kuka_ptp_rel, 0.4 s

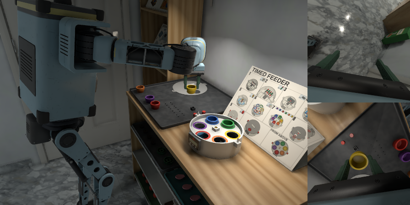R joints 91 47 -86 84 82 -85 -12, 528 -310 945, 0 -1 -100, -76 65 0, 53. L joints 30 18 -119 36 -91 45 -122, -17 321 458, -62 17 -76, -26 87 41, 110. Torso joints 494. Base. Camera -340 -1046 1454, 56 68 -47, 77 -64 -1

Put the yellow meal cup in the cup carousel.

R: PTP_REL {A1 -1.24, A2 11.51, A3 1.81, A4 2.78, A5 1.07, A6 0.26, A7 -20.69}
R: GRIP(47.4)
L: PTP_REL {A1 -0.02, A2 -0.01, A3 0.03, A4 -0.06, A5 0.03, A6 -0.01, A7 -0.09}
